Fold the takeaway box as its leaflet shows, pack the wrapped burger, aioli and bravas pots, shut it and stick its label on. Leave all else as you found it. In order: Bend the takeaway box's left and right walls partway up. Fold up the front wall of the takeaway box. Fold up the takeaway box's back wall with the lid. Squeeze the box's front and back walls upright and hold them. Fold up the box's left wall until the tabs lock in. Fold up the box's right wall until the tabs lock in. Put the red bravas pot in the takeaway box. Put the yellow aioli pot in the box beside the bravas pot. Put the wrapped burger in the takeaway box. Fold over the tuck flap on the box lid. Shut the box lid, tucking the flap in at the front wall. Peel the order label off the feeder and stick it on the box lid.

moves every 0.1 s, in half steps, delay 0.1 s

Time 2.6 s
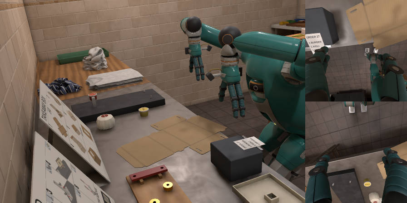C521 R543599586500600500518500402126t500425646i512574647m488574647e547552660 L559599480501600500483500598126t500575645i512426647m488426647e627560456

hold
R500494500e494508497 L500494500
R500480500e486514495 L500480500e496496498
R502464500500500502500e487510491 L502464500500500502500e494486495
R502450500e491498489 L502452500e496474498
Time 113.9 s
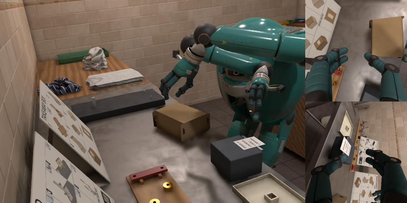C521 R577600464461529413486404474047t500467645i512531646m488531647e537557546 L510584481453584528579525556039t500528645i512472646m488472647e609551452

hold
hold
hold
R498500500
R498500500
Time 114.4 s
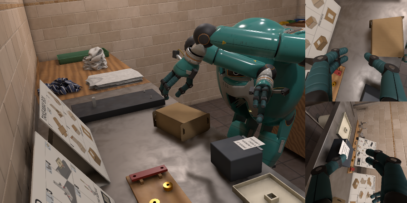C521 R579600462461527412489404475047t500467645i512531646m488531647e539558545 L509584481453584528579525556039t500528645i512472646m488472647e609551452

R496502500
hold
hold
hold
R505524494498500502500t500504500i500496500m500495500
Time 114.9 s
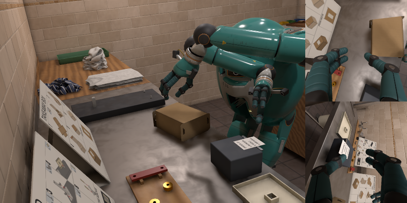C521 R578600461461527412489404475047t500467645i512531646m488531647e539558545 L509584481453584528579525556039t500528645i512472646m488472647e609551452

R507548487494500501500
R508566483492500503500t500504500i500496500m500495500e529546493
R504566478492500503500t500504500i500496500m500495500e531544493
R491550471494500503500t500504500i500496500m500495500e520534496
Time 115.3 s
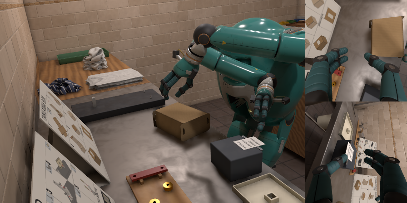C521 R579609459460524411490403478039t500471645i512527646m488526646e542565544 L509584481453584528579525556039t500528645i512472646m488472647e609551452

R477532466t500504500i500496500m500495500e508524501
R469514463t500504500i500496500m500495500e500510502
R471508465t500504500i500496500m500495500e498506502
R482506478t500504500i500496500m500495500e498504502 L500504500500500500500
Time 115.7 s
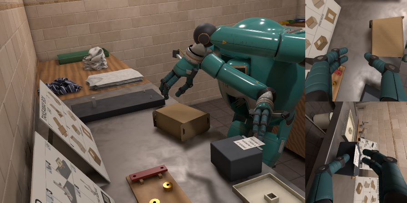C521 R575616452460520411492402481029t500476645i512523646m488521646e546570544 L509584481453584528579526556039t500528645i512472646m488472647e609551452

Rt500504500i500496500m500495500
Rt500504500i500496500m500495500
R500502502t500504500i500496500m500495500
Rt500504500i500496500m500495500
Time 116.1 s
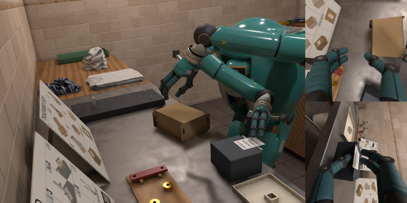C521 R573617449460521411492402481019t500481645i512518646m488515647e545571544 L509584481453584528579526556039t500528645i512472646m488472647e609551452

Rt500504500i500496500m500495500
Rt500504500i500496500m500495500
Rt500504500i500496500m500495500
Rt500504500i500496500m500495500
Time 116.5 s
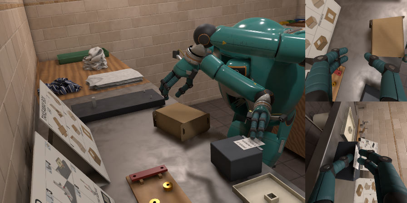C521 R573617449460521411492402481009t500486645i512513646m488509647e545571544 L509584481453584528579526556039t500528645i512472646m488472647e609551452

Rt500504501i500496501
Rt500504501i500496501
Rt500505500i500495500m500499500
Rt500502499i500498499m500497499
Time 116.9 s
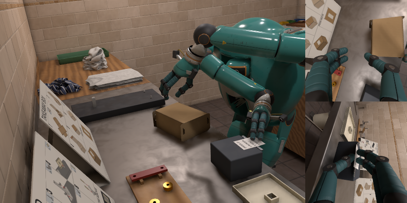C521 R573617449460521411492402481000t500490646i512509647m488506647e545571544 L509584481453584528579526556039t500528645i512472646m488472647e609551452

Rt500504498i500496498m500494498
Rt500508496i500494497m500492496
Rt500509495i500493497m500491496
Rt500510495i500493497m500491496
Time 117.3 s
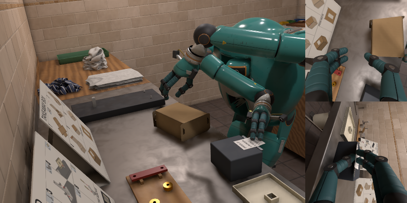C521 R573617449460521411492402481000t500491646i512508647m488505647e545571544 L509584481453584528579526556039t500528645i512472646m488472647e609551452

hold
R502502500t500509496
R504502500
hold
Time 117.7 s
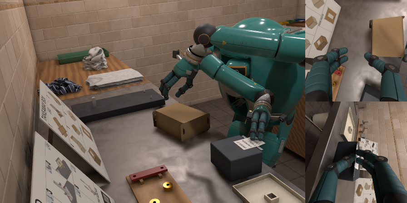C521 R573617449460521411492402481000t500492645i512507646m488505647e545571544 L509584481453584528579526556039t500528645i512472646m488472647e609551452

hold
R502492500t500504498i500497499m500495498
R502482500t500499500i500500501m500499500
R502466500t500498500i500502500m500502500
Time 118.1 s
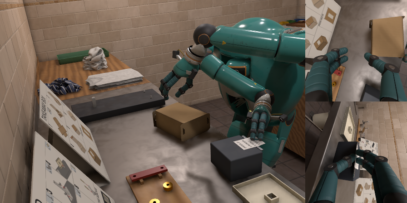C521 R573617449460521411492402481000t500492645i512507646m488505647e545571544 L509585481453584528579526556039t500528645i512472646m488472647e609551452

R498452502t500497500i500503500m500503500
R495440506t500496500i500504500m500505500e482456502
R491436509500498498500t500493500i500506500m500509500e473450505
R480448524501496494500t500493500e456456514
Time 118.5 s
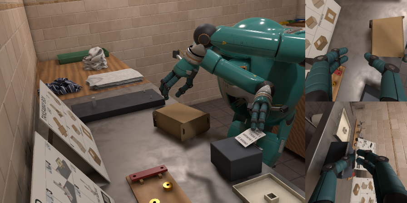C521 R573607450460521411492402481003t500489645i512510647m488507647e543564544 L509584481453584528579526556039t500528645i512472646m488472647e609551452

R466466541501496492500t500494500e437466524
R450480561501494490500t500495500e416474538
R438490576501492486500i500501500e400480555
R429492586502492484500t500499501e393480570
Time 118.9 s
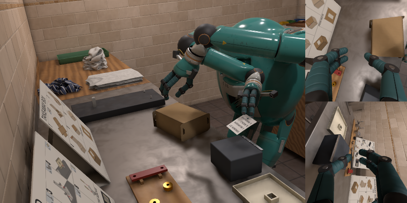C521 R566599458464524410487403480016t500481645i512514647m488515647e529556549 L510585481453584528579526556039t500528645i512472646m488472647e609551452

R425494591502490484500e393480584
R424498595502490484500t500501501e396484596
R422494595502490484500t500502500e405484611
R423494593502492482500e414486622
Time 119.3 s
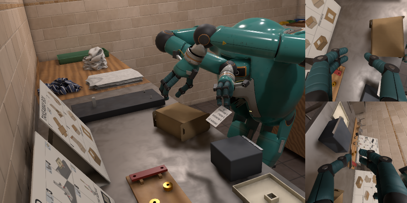C521 R551597477474528408477405477018t500480646i512515647m488515647e507552567 L509584481453584528579526556039t500528645i512472646m488472647e609551452

R423494593502492482500t500502500e425484635 L500502502
R424498595504490482500e435486650 L497518514
R427494593502490484500e450486660 L493532527
R429494588502490484500t500501499e471486658 L492548541
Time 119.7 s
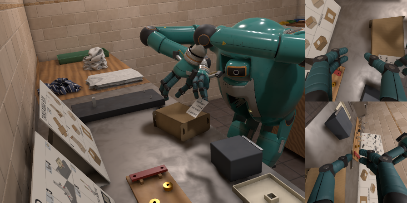C521 R535596498484533407467409474015t500482646i512515647m488515647e490549596 L509586482453584528579526556039t500528645i512472646m488472647e608551452

R436496578501492486500e488486644 L491556549
R450496561501494490500 L492552545
R466498543501494492500 L493540533
R482498520 L496524518
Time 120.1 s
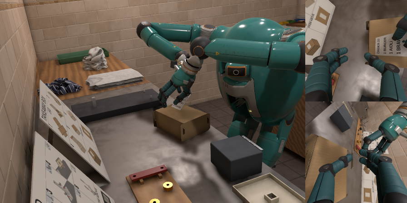C521 R521595514493535406459413471014t500483645i512515647m488515647e486546626 L507596491453584528579526556039t500528645i512472646m488472647e605555452

hold
hold
hold
R498500500
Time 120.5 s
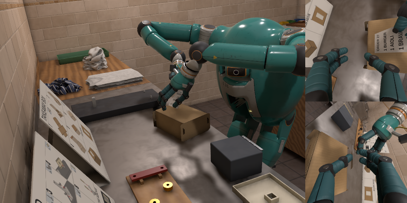C521 R519595517495535406458414470014t500483645i512515647m488515647e486546631 L507599493453584528579526556039t500528645i512472646m488472647e604557453

hold
R500512504500500502500t500499501 L499504506505500492500
R501532512497500508500 L496514518514500479500
R502542516497498508500 L491522527521500468500
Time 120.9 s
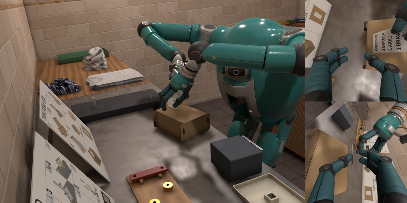C521 R519597518495535406459414470015t500483646i512515647m488515647e486547631 L507600494456585530580521557039t500528645i512472646m488472647e603557453

R503540512 L489528533526500462500
R503532506502500498500 L493530533526500462500e443516533
R506526505505500492500e499504494 L499532532523500468500e453516530
R506522505509500489500e501492494 L505530527516500477500
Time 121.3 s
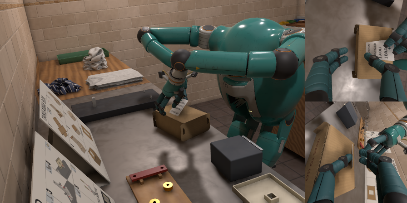C521 R520605520495535406461413470016t500482646i512515647m488515647e485554632 L505606502479586546581488558039t500528645i512472646m488472647e592561459

R506518503511500485500t500501499 L512530519
R504516502509500487500 L513528511502500496500
R504508502505500492500 L508520505
L502516502
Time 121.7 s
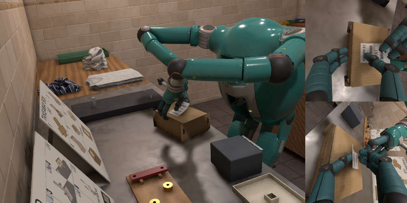C521 R521608521498541409453419465015t500483645i512515647m488515647e485553631 L508612505486585551580479557039t500528645i512472646m488472647e589564461

R500500500 L500516500
L500510500
L500504500
hold
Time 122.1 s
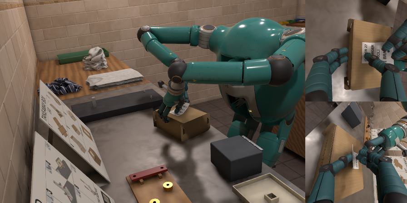C521 R521608521499541409453420464014t500483645i512515647m488515647e485553631 L508614506486585551580479557039t500529645i512472646m488472647e589566461

Rt500499501
hold
L500502500
L500506500
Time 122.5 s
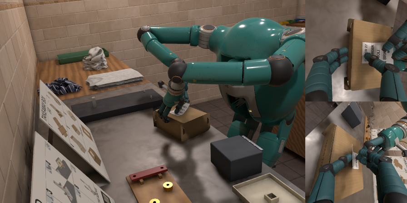C521 R521608521499541409453419464015t500483646i512515647m488515647e485553631 L508615506486585551580479557039t500529645i512472646m488472647e589566461

L500508500
R500500500 Lt500501501
hold
Rt500500499
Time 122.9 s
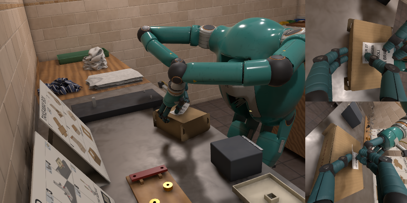C521 R521608521499541409453419464016t500482646i512515647m488515647e485553631 L508615506486584552580479557040t500529645i512472646m488472647e589566461

L502508500
Rt500501499
hold
R498500500507500493500
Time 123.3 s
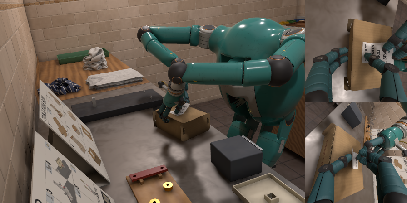C521 R521608521499541409453419464016t500482645i512515647m488515647e485553631 L508615506486584552580479556040t500529645i512472646m488472647e589566461

R496502498516500479500 L500512500
R492504495526500464500t500501500
R489506493532500455500e515416473 L502512500
R491504493535500451500e522400458
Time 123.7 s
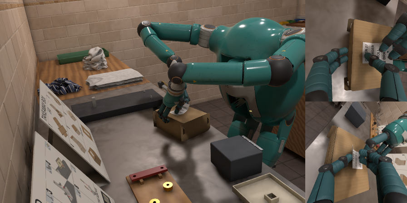C521 R520609520508553415439435454015t500483645i512515647m488515647e486547630 L508615506486584552580478556040t500529645i512472646m488472647e589566461

R495504493535500453500e532390437
R496502498528500462500 Lt500501501
R502500500518500476500
R507502507509500487500
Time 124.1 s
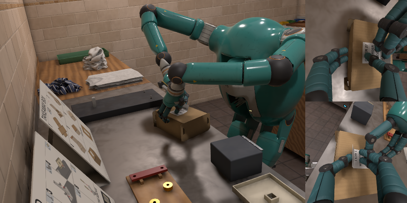C521 R520610520526565429424468443015t500483645i512515647m488515647e492526619 L508615506486584552580478556040t500529645i512472646m488472647e589566461

R513500509505500494500
R517500512t500500501
R521500514
R519500514
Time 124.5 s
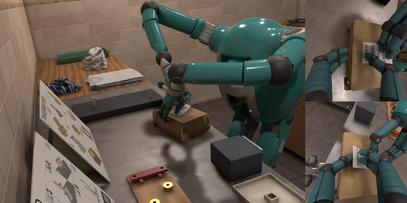C521 R523610522528566431423473442015t500483646i512515647m488515647e494522617 L508615506486584552580478556040t500529646i512472646m488472647e589566461

R517500514t500501500
R513500509
hold
hold
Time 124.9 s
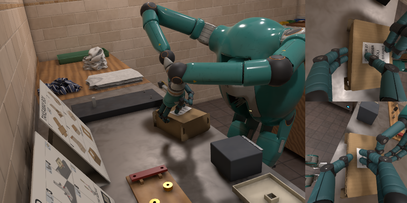C521 R526610524528566431423473442014t500484646i512515647m488515647e493524620 L508615506486584552580478556040t500529646i512472646m488472647e589566461

hold
R496490522t500492500i500508500m500508500 L502500500t500499500m500501500
R490478545 L502488500t500491498i500507499m500507499
R476464562 L500478500t500479493i500516496m500516496
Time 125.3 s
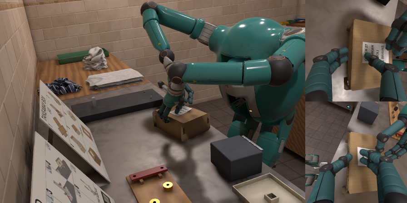C521 R525609527528566431423473442021t500480646i512518647m488518647e494523622 L508615506487584552580478556039t500528646i512472646m488473647e589566461

R465460567e540446564 L500472500t500469486i500525491m500524491
R463468551e526474563 L502482502496500500500t500505502i500498501m500498501
R467482533500500498500e509504551 L502494504494500499500i500490504
R466486521e504510541 L502496504494500499500
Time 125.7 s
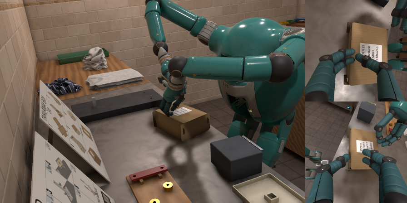C521 R519602539528566430423473442030t500476646i512523647m488523647e500514635 L508610506486586550580480557010t500512641i512486643m488486644e589564461

R466488519e503514536 L504498504494500497500
R468488519e503514536 L506496505492500497500t500502501
R468486521e505512535 L505498507492502497500
R449478531e508518545 L509498513482502494500
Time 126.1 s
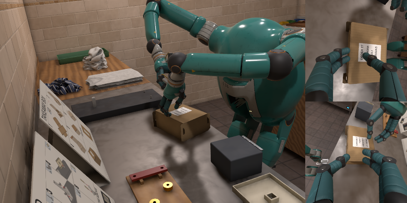C521 R511599544529566430423473443030t500476646i512523647m488523647e501517644 L509609507487588545579482558030t500524645i512477646m488478646e588561461

R425470545e512524561 L518498524469502491500
R423470549e513524555 L523498532457504488500
R440476538e508518537 L527504535453504485500
R466486521e504510518 L523508530457504488500
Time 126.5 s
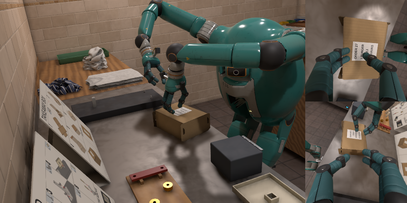C521 R497593552529566430423473443030t500476646i512523647m488523647e503521655 L513609512495597523580490559030t500524646i512477646m488477646e584554465

Re501502506 L520510522465504491500
L513520513479502492500
R500500498 L505524507
L502522502
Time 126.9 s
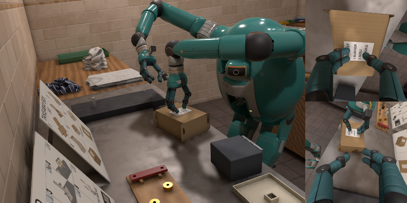C521 R494592554529566431423473442030t500476646i512523647m488523647e503522658 L517613516502600502581497559030t500524646i512477646m488477646e577548472

hold
L508502505m500499501
L515490510
L523488516
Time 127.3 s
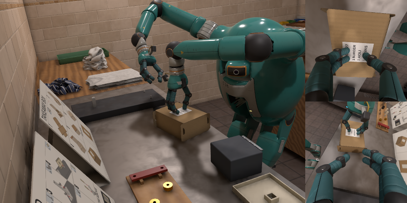C521 R494592554529566431423473442030t500476646i512523647m488523647e503522658 L518613516502600501580498559031t500524646i512477646m488477646e577549472

L526494519500500500500
L521508514
L507518507
L500518502
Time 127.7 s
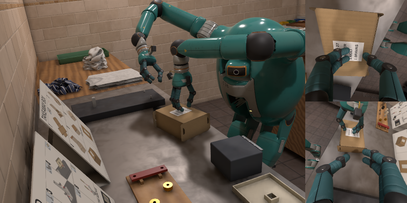C521 R494592554529566431423473442030t500476646i512523647m488523647e503522658 L522613519502600501580498559031t500524646i512477646m488477647e578548471

hold
L507502507
L515490511
L523490516i500499501e504484498
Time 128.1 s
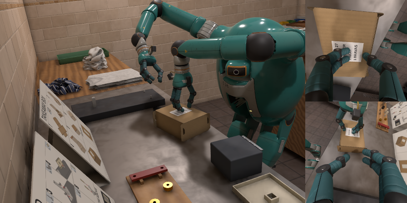C521 R494592554529566431423473442030t500476646i512523647m488523647e503522658 L523613520502600501580498559030t500524646i512477646m488477647e578549471

L526494519
L521508514
L509518507i500501500
L502518502
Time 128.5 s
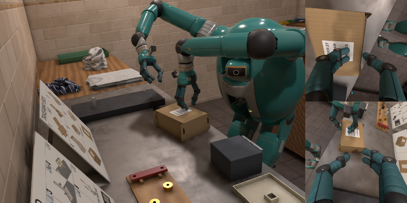C521 R494592554529566431423473442030t500476646i512523647m488523647e503523658 L527613523502600501581498559031t500524646i512476647m488477647e579547471

L500514500
L500510500
L502504500
L502502502i500499501
L502500500
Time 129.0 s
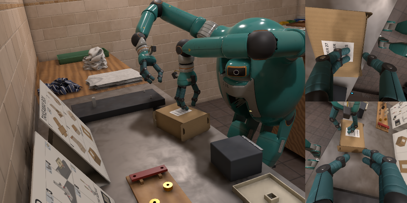C521 R494592554529566431423473442030t500476646i512523647m488523647e503523658 L527613523501600501580498559030t500524646i512477646m488478646e579547470

L500498500
L500498500
L500494500
L500490500
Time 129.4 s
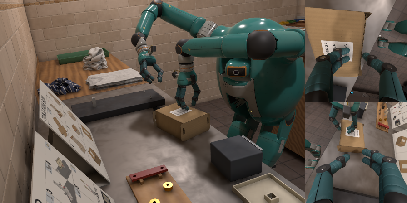C521 R494592554529566431423473442030t500476646i512523647m488523647e503523658 L527613523502600502581497559031t500524646i512477647m488477647e579547470

L500472498
L502452496
L512444475
L527446448
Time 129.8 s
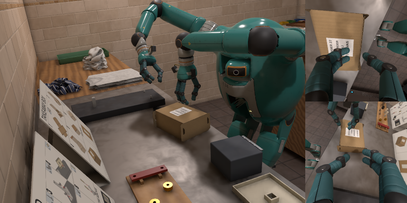C521 R494592554529566431423473442030t500476646i512523647m488523647e503523658 L528605522502600502581498559031t500524646i512477647m488477647e580544470

L540446421
L547446408e581470452
L544454416e576476459
L534464435
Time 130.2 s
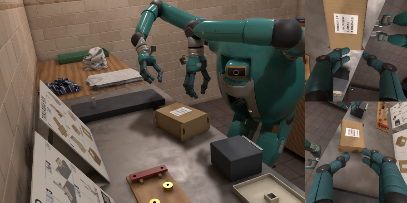C521 R494592554529566431423473442030t500476646i512523647m488523647e503523658 L537594505502600502580498559031t500524646i512477647m488477647e594538462

L520480464
L507492487
hold
hold
